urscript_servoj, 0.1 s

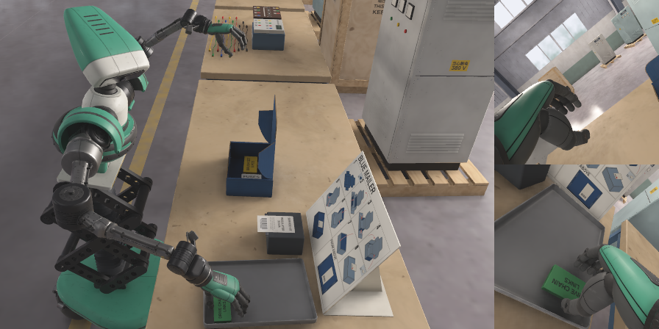R joints 50 86 -45 67 107 -52 -31, 500 -630 27, 0 0 -100, 100 6 0, 61, tips 15 10 125, 21 87 126, 4 86 125, -13 87 122, -28 90 109. L joints 63 93 -14 120 85 -55 25, 500 329 380, 56 -11 -82, -81 15 -57, 42, tips 15 -18 125, 21 -75 126, 4 -75 125, -12 -76 122, -28 -78 109. Torso joints 204. Base. Camera 527 -1405 1012, 2 83 -56, 100 0 4
servoj([0.8739, 1.5089, -0.7778, 1.1751, 1.8706, -0.9051, -0.5355]) # right
rq_move(93) # right
set_thumb([0.015, 0.010, 0.125]) # right
set_index([0.021, 0.087, 0.126]) # right
set_middle([0.004, 0.086, 0.125]) # right
set_ring([-0.013, 0.087, 0.122]) # right
set_little([-0.028, 0.090, 0.109]) # right
servoj([1.1011, 1.6256, -0.2472, 2.0895, 1.4917, -0.9654, 0.4403]) # left
rq_move(145) # left
set_thumb([0.015, -0.018, 0.125]) # left
set_index([0.021, -0.075, 0.126]) # left
set_middle([0.004, -0.075, 0.125]) # left
set_ring([-0.012, -0.076, 0.122]) # left
set_little([-0.028, -0.078, 0.109]) # left
set_torso([0.204])
set_base([0.000, 0.000, 0.0000])

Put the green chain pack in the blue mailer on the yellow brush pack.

servoj([0.8672, 1.5269, -0.7787, 1.1894, 1.8854, -0.9009, -0.5351]) # right
rq_move(91) # right
set_thumb([0.015, 0.011, 0.125]) # right
set_index([0.021, 0.086, 0.126]) # right
set_ring([-0.013, 0.085, 0.122]) # right
set_little([-0.028, 0.087, 0.109]) # right
servoj([1.1012, 1.6280, -0.2482, 2.0900, 1.4931, -0.9636, 0.4403]) # left
rq_move(146) # left
set_thumb([0.015, -0.019, 0.125]) # left
set_middle([0.004, -0.076, 0.126]) # left
